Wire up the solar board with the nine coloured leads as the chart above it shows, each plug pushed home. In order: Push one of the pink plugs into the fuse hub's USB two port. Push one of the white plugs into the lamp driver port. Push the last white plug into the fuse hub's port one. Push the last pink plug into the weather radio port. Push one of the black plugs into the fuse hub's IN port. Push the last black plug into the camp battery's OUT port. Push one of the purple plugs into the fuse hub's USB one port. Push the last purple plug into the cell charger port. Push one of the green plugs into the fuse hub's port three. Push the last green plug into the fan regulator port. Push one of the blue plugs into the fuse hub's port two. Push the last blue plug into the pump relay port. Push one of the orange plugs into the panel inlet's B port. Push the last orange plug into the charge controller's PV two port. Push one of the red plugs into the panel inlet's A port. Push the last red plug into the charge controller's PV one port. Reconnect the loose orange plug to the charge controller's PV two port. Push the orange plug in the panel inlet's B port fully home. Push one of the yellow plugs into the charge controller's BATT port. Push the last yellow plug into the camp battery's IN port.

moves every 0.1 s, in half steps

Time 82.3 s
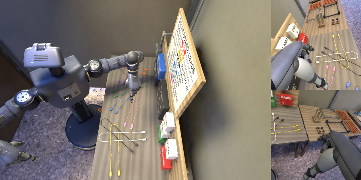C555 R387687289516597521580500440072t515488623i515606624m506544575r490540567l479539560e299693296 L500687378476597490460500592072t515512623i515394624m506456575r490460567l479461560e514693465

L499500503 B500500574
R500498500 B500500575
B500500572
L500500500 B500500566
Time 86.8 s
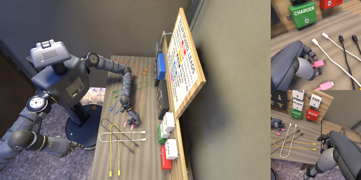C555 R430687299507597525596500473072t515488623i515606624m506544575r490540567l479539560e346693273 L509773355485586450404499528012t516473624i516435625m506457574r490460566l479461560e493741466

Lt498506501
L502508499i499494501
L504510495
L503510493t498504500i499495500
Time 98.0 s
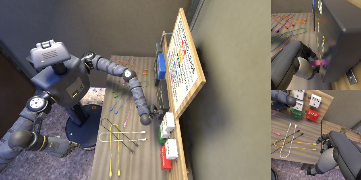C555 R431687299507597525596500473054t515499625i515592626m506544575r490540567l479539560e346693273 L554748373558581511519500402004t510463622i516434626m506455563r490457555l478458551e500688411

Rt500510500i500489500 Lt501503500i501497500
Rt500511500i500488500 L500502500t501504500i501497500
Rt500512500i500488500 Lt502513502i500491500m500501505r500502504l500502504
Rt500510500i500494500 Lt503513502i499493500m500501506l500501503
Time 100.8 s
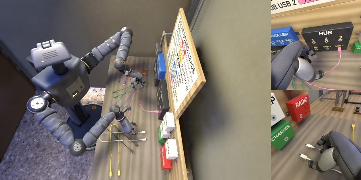C555 R516758342565576508511501401024t515520624i515574625m506543574r490540566l478539559e430719300 L516706402511592463404500471024t515480625i516426626m506456574r490459566l479461560e492663490

R533554507498532497500e547494558 L478458543508568502500
R517532501499518498500e527494535 L477458541508568502500
Re508500512 L477458541509568499500
L477456541508568497500
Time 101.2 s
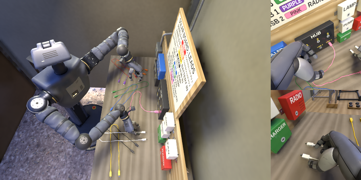C555 R520763343566575501500501400024t515520624i515574625m506543574r490540566l478539559e436718309 L510697412493595468402500521024t515480625i516426626m506456574r490459566l479461560e482675508

L476458540508566497500
R499500498 L477460539508564497500
L478464536507562496500
L482470528505550497500
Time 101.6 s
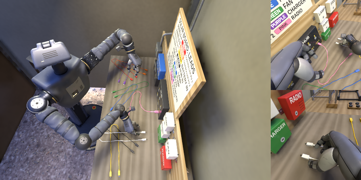C555 R519764342566575501500501400024t515520624i515574625m506543574r490540566l478539559e436718309 L505688420483596478422501562024t515480625i516426626m506456574r490459566l479461560e477682514

L487478520503536498500
L493488512502520499500
hold
hold
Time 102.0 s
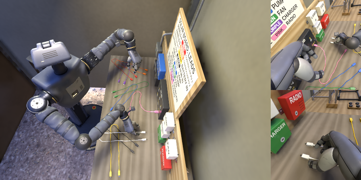C555 R519763342566575501500501400024t515520624i515574625m506543574r490540566l478539559e436718309 L504686422482596481430501571024t515480625i516426626m506456574r490459566l479461560e477683514

hold
R517512501t500506500i500496500e512488511
R536526500e522480524
R543534500500502500500t500506500i500496500e526482533 L500500500
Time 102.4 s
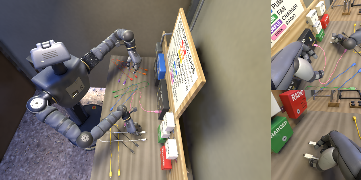C555 R524767342566575500500501400017t515525625i515571625m506543574r490540566l478539559e438716311 L504686422482596481430500571024t515480625i516426626m506456574r490459566l479461560e477683514

R538536499i500496500e522490534
R526534500i500496500e517490527
R514528500t500503499e512490518
R504516499t500509498i501492499m500500498r500500498l501500498e505494508
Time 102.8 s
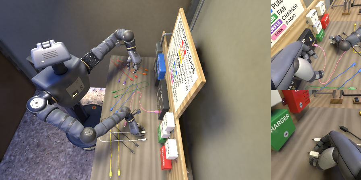C555 R530774342566575500499501400011t516529624i515567625m506543574r490540566l478539559e442714317 L503686422481596481430500571024t515480625i516426626m506456574r490459566l479461560e477683514

Rt500502500i500498500m500501500r500501500l501500500e501496502
R500504500t500504499i500495499m500500499r500500499l500500499
Ri500496499m500500497r500500497l500500497
Rt499505499i500495499l500500497
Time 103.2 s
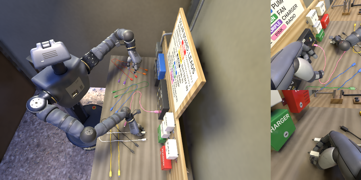C555 R530774342566575500499501400004t516534623i516562624m506544571r490540563l479539557e443714317 L503686422482596481430500571024t515480625i516426626m506456574r490459566l479461560e477683514

R498504501t501513496i502487496m500500497r500500497
R498506501t502524490i504477490m500500497r500500497l501501498
Rt502526488i504475488m500500497l501501498
Ri504475488m500500497r500500497l501501498
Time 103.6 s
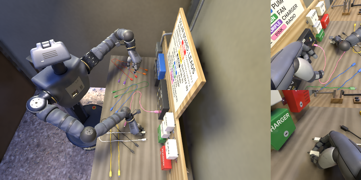C555 R530774343566575500499501400000t517537622i518560624m506544568r490540560l479540554e443714317 L503686422482596481430500571024t515480625i516426626m506456574r490459566l479461560e477683514

Rt501525489m500500497r500501497l500500498
Ri504474488m500500497l500500498
Rt503525489i505475488l500501498
Rm500501498r500501499
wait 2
Rr499501499
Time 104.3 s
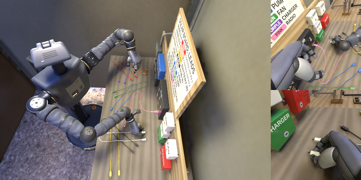C555 R530774343566575500499501400000t516537623i516559624m506545563r490542557l479541551e443714317 L503686422482596481430500571024t515480625i516426626m506456574r490459566l479461560e477683514

hold
Le505506497
hold
Le510510493
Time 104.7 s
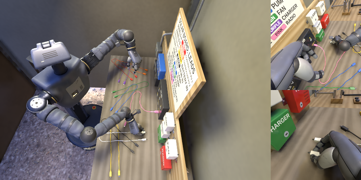C555 R530774343566575500499501400000t516537623i516559624m506545563r490542556l479541551e443714317 L503686422482596481430500571024t515480625i516426626m506456574r490459566l479461560e477684514

hold
Le510510493
hold
Le510510493
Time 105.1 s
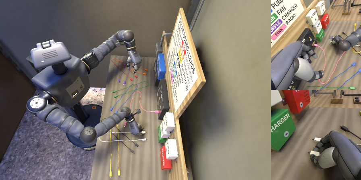C555 R530774343566575500499501400000t516537623i516559624m506545563r490542556l479541551e443714317 L503686422482596481430500571024t515480625i516426626m506456574r490459566l479461560e479686513

hold
Le512512492
hold
Le512512492
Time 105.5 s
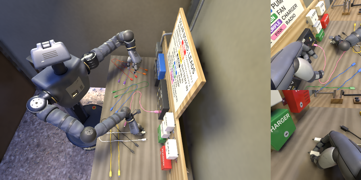C555 R530774343566575500499501400000t516537623i516559624m506545563r490542556l479541551e443714317 L503686422481596481430500571024t515480625i516426626m506456574r490459566l479461560e481688512

Le513516491
Le517520489
hold
Le518516484
